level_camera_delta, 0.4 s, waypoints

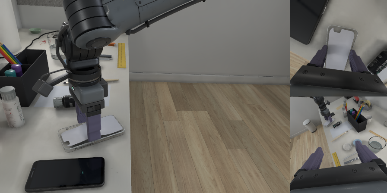R -149 121 959, -8 53 -84, -98 12 17, 94. L -113 346 427, 0 100 0, -52 0 85, 64. Base. Camera 374, 3 51 86, 100 -7 0

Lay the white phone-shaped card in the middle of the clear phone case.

R500500500 L499504499500500500509 B500500500
